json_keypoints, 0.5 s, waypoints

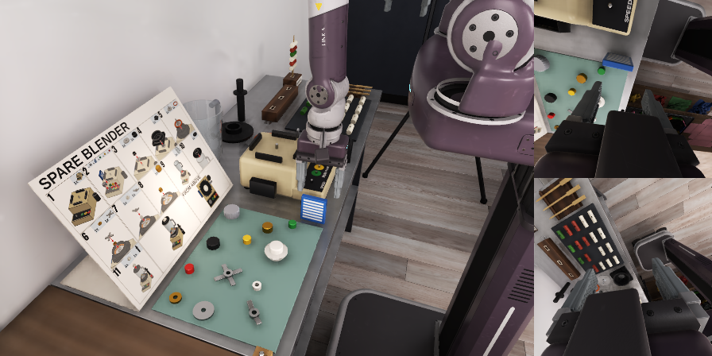R 208 -476 370, 0 -1 -100, -97 25 0, 94. L 291 119 125, -1 1 -100, -100 -2 1, 69. Base. Camera 156 784 632, 29 -76 -58, -93 -35 -1
{"right": {"points": [207.9, -474.7, 489.7, 263.4, -489.7, 370.0, 153.0, -461.3, 369.5]}, "left": {"points": [292.4, 117.8, 245.4, 246.4, 118.0, 125.9, 335.4, 120.1, 124.9]}, "base": [0.0, 0.0, 0.000]}

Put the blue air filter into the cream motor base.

{"right": {"points": [207.9, -474.9, 489.7, 263.5, -489.8, 369.9, 153.1, -461.4, 369.4]}, "left": {"points": [304.2, 99.4, 237.8, 258.6, 100.7, 118.2, 347.6, 99.0, 117.3]}, "base": [0.0, 0.1, 0.000]}
